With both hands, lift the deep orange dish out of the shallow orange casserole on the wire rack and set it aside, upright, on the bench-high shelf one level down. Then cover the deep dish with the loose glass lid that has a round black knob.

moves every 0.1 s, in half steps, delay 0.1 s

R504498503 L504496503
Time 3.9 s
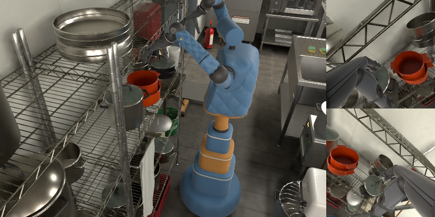C538 R538678687500600500405500531096t517487622i529606624m506607625r482607621e591651750 L488683593500600500595500470096t517513622i529394623m506393625r482393621e564676547

hold
Lr501511502
Lr504542495
Lr505564468
Lr504554450
Lr501527455
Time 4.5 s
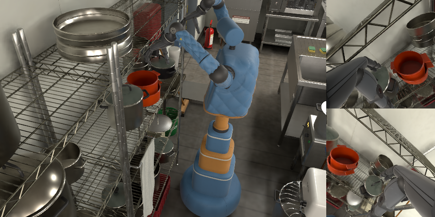C538 R538679687500600500405500531096t517487622i529606624m506607625r482607621e591651750 L488683593500600500595500470096t517513622i529394623m506393625r486434616e564676547

hold
Lr500501492
Lr500499495
R502500500 L508502501
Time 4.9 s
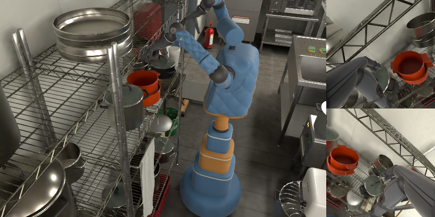C538 R538679687500600500405500531096t517487622i529606624m506607625r482607621e591651750 L488683593500600500595500470096t517513622i529394623m506393625r487461571e564676547

R498504498502496502500 L512508498500502502500r500499497
R489510494506492503500t500502501i500499501m500499500r500498500 L519518492499504504500t500497501i500501500m500501500
R477518491508488503500t500509502i500495501m500497500r500495500 L527530492499508506500t500491503i500504502m500505501r500500498
R466528485512482504500t500504501i500496501m500495500 L529542492497512508500t500496501m500505500r500499500
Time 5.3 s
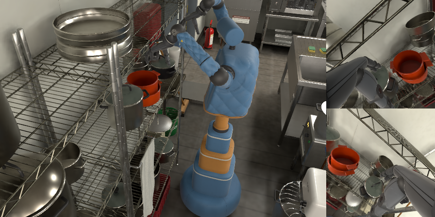C538 R537680686499600502404499528096t517488622i529606624m506607625r482606621e589652749 L490686592499600500595501468096t517513622i529394624m506393625r487460567e565680544

R457538478516476504500t500511503i499493502m500493500r500495500 L529550496497514510500t500491502i500505501m500506500r500500499
R451544475520474505500t500501500i500497500m500498500r500498500 L524550503498518512500t500499500i500502500m500501499r500500501
R449546475520472505500t500502500i500499500r500496500 L515546508498520514500t500497501i500500499m500501500
R449546475519470507500t500508501i500497501m500499501r500496500 L507542511496520514500t500491501i500501500m500504500r500500499
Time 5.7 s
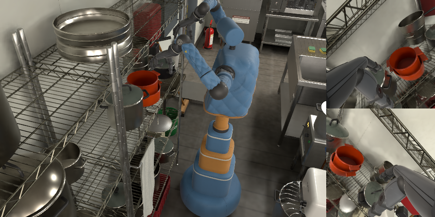C538 R527688682496599513401494511087t517496625i528598625m506601625r483600621e582655746 L495696590491600499590508458087t517504624i528402626m506399625r487460566e564696536

R451548475521470507500t500498500i500498500m500497500r500498500 L502538514496518514500t500499499i500497498m500503500r500500501
R451548473521470507500t500499500i500496500m500495500r500495500e468520471 L496534514498518512500t500499499i500498498m500505500r500500501
R449548471519470507500t500496499e468522471 L492530513498518512500t500501499m500505500r500500501
R449546473519470507500t500504499i500498499m500496500r500495500e465526473 L487530510497518510500t500497499i500504498m500505500
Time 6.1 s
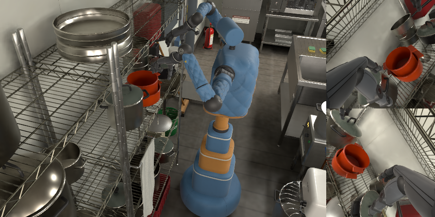C538 R514699676487595527401491487083t517497625i528596625m506599625r483597621e574660740 L494706593480598499582516445081t517501624i528404627m506402625r487460567e558713534

R447546475519470507500t500502499i500497500m500495500r500496500e461532477 L484528512497518510500t500496500i500502499m500505500
R447546477517470506500t500507500i500496500m500495500r500495500e456540480 L482528514497518510500t500496500i500504500m500505500
R446546479515472508500t500503500i500495500m500495500r500495500e452552485 L480526513497516510500t500495500i500505500m500505500
R444546484515474508500t500504500m500495500r500495500e453558490 L479526517497516510500t500495500m500505500
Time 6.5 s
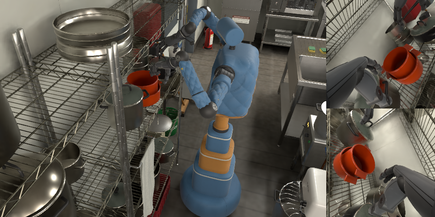C538 R501709670476590537407490463076t517500624i528593625m506593625r483591621e566666735 L490712595473596500572521434074t517498624i528407625m506409625r487460567e554723535

R443544488515474510500t500503500i500496500m500495500r500495500e453562492 L481524520495518509500t500496500i500505500m500505500
R443542490515474510500t500508500i500495500m500495500r500495500e458560494 L483522522494518511500t500495500i500505500m500505500
R443542492515474508500t500504500i500495500m500495500r500495500e462562497 L484520526494518511500i500505500m500505500
R444540495515472508500t500508500i500496500m500495500r500495500e466560497 L486522528494518511500t500496500i500505500m500505500
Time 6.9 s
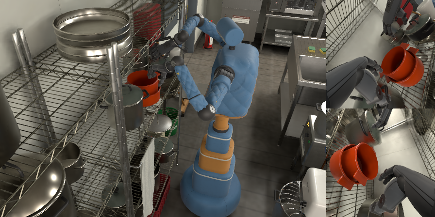C538 R487719667463583541417490445066t517505624i527587625m506587625r484585621e556679733 L484718599466594501562523425062t517493624i527413625m506415625r487460567e553728536

R448536495513472508500t500503500i500495500m500495500r500496500e474554501 L486520528496518512500t500496500i500505500m500505500
R452532494513470506500t500508500i500495500m500495500r500495500e478546495 L486520528496518512500t500496500i500505500m500505500
R457526490514468504500t500503500i500495500m500495500r500496500 L488518529496516512500t500496500i500505500m500505500
R464520485512464502500t500508500i500495500m500495500r500495500 L488518527494516511500t500496500i500505500m500505500
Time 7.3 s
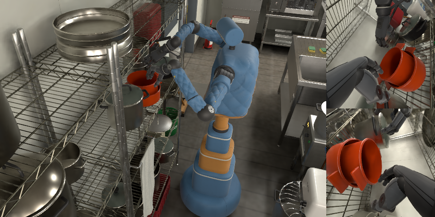C538 R474728665450577541432494427053t517512624i527581625m506582625r485579621e550691733 L480724605458591503548525416052t517488624i527419625m506421625r487460567e552728537

R468514484510460499500t500503500i500495500m500495500 L487520524494516511500t500496500i500505500m500504500
R472506486506456497500t500504500i500495500m500495500 L485520524494516511500t500496500i500504500e492506503
R477500493501452496500i500498500m500499500e491528507 L483520524494514511500t500496500i500503500e480518511
R478498497497448496500i500498500m500498500r500499500e491534509 L481518524495514509500t500494499i500503499m500503499r500500499e474526517
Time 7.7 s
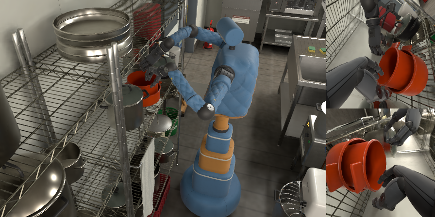C538 R466732661440574530456501410041t517517624i526575625m506575625r485575621e548697732 L476728610451587504536524410042t517483624i526425625m506426625r487460567e552727537

R483496504491450495500t500505499i500496500m500498500 L483512522493512509500t499499500i500501500m500501500
R488502511486456496500t500501500i500499500m500499500 L489508519493510507500t500497500i500502500m500502500
R494502513486468500500e492536513 L494504513496506503500t500501500i500499500m500499500
R501502510490480501500e497516508 L499502508498504502500m500499500
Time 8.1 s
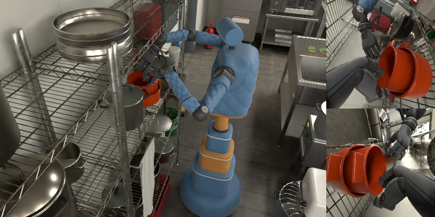C538 R461732660437578503491496401035t517521624i526572625m506573625r485574621e545707735 L471732614446584505526522406036t517480623i526427624m506427624r487460566e546732540

R503498504 L503498504498502502500t500501500i500499500
hold
hold
hold
